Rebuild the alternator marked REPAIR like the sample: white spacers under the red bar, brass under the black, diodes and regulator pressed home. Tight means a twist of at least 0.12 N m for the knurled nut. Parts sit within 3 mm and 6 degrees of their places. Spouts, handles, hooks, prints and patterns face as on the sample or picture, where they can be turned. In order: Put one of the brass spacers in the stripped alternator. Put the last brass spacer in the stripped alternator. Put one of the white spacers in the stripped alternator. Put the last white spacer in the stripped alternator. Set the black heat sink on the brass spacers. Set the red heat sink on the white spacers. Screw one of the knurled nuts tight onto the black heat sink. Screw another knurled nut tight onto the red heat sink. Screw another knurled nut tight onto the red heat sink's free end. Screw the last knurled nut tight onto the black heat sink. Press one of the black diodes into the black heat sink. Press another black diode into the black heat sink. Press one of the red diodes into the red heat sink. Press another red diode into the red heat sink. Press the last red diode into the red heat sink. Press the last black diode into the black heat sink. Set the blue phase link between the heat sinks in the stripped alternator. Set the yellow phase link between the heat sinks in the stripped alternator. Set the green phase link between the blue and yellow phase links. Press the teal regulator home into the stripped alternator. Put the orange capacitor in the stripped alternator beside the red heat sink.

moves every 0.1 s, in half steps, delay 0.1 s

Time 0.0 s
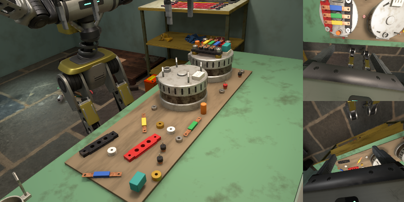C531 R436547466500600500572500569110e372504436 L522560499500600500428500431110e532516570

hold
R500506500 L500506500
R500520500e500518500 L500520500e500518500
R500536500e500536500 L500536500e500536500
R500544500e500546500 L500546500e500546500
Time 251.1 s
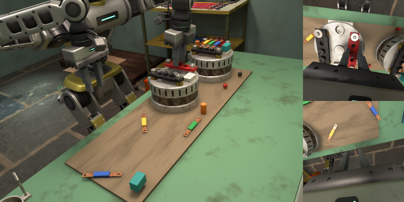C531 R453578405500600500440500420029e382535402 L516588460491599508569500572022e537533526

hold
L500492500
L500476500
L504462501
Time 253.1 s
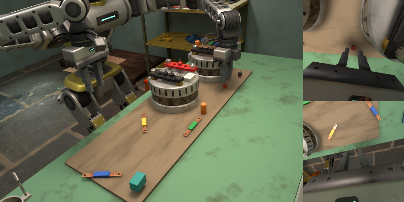C531 R453578405500600500440500420029e382535402 L559611465500600500570500572028e543547534

hold
hold
L498516499
L498530499
L500536500
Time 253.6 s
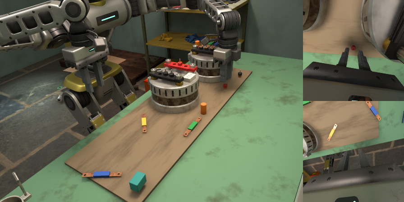C531 R453578405500600500440500420029e382535402 L559614464500600500570500572028e542548534

L500530500
L500518500
hold
hold
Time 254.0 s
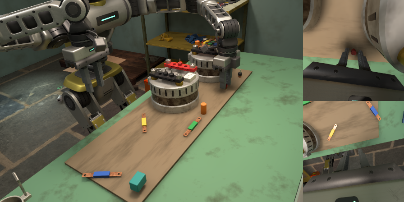C531 R453578405500600500440500420029e382535402 L559618464500600500570500572028e542550533

L499500502500500500472
hold
L500500500
hold
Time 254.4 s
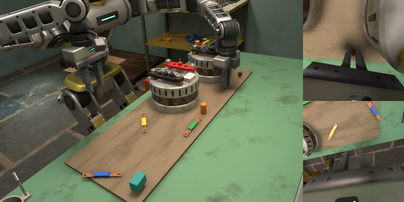C531 R453578405500600500440500420029e382535402 L559618464500600500570500572015e542550534

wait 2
L496482499
L487462497
L468442492500498500500
L448430488500494500500
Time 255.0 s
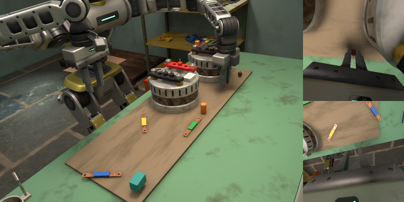C531 R453578405500600500440500420029e382535402 L557613464500600500569500572015e542546534

L435424485500492500500
L430422484500492500500
L429422483502492501500
L429424483500492503500
